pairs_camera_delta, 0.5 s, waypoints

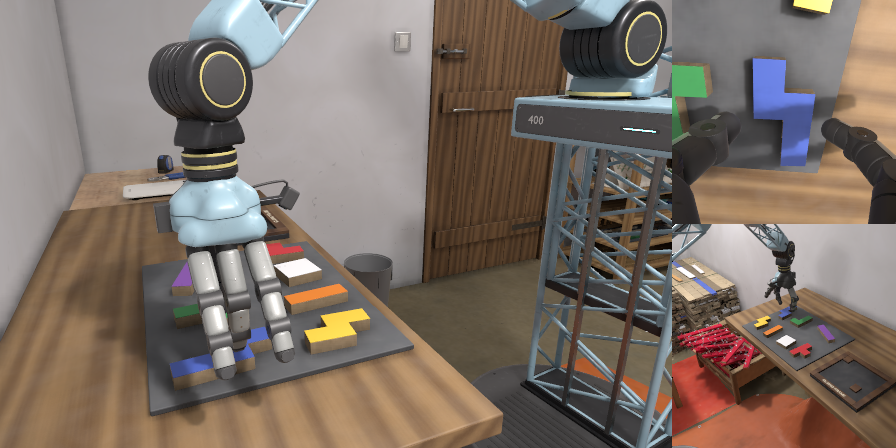R -133 114 585, 3 95 30, 43 25 -87, 71, tips 0 -50 176, 30 123 158, 0 44 178, -30 123 158. Camera 357, -2 -95 -31

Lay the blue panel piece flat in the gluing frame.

position x=+0 y=+10 z=+4 rotation rx=-0.2 ry=-0.1 rz=+0.2 grip=+6 thumb thumb_x=+0 thumb_y=+0 thumb_z=+0 index index_x=+0 index_y=+2 index_z=-1 middle middle_x=+0 middle_y=+5 middle_z=+0 ring ring_x=+0 ring_y=+2 ring_z=-1
